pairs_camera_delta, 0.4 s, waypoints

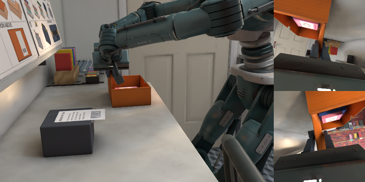R -109 -96 1098, 11 77 -63, 99 -6 11, 28. L -90 -61 969, -8 36 93, -99 6 -11, 8. Base. Camera 302, -3 -97 -26

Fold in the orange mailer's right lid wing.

R: position x=+4 y=+2 z=-5 rotation rx=-0.2 ry=+0.0 rz=+0.5 grip=-28 | L: position x=+0 y=+0 z=+1 rotation rx=+0.1 ry=+0.1 rz=+0.0 grip=-7 | base forward=+0 left=+0 turn_left=+0.0
